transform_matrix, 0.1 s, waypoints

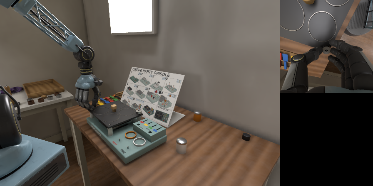R 557 100 122, -2 0 -100, -98 19 2, 23, tips 0 -24 175, 30 17 176, 0 23 178, -30 17 176. Base. Camera -105 -478 484, 87 36 -34, 38 -93 -3
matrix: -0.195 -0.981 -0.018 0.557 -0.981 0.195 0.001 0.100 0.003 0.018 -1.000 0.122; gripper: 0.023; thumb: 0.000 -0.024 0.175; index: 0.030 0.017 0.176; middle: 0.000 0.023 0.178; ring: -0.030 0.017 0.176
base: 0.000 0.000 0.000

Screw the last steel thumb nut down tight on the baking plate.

matrix: -0.186 -0.982 -0.019 0.556 -0.983 0.186 -0.001 0.100 0.004 0.018 -1.000 0.123; gripper: 0.009; thumb: 0.000 -0.016 0.172; middle: 0.000 0.015 0.176
